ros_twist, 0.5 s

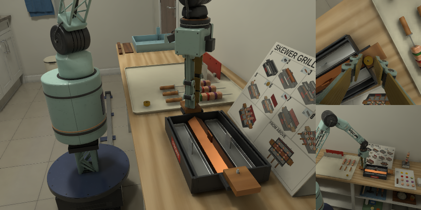R 457 -554 102, 0 0 -100, 65 76 0, 35. Base. Camera 189 -1305 482, 17 88 -45, 98 -21 -3

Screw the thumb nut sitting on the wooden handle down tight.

twist: {linear: {x: 0.000, y: 0.001, z: 0.001}, angular: {x: 0.00, y: 0.00, z: 1.31}}
gripper: {position: 0.035}
cmd_vel: {linear: {x: 0.000, y: 0.000}, angular: {z: 0.000}}
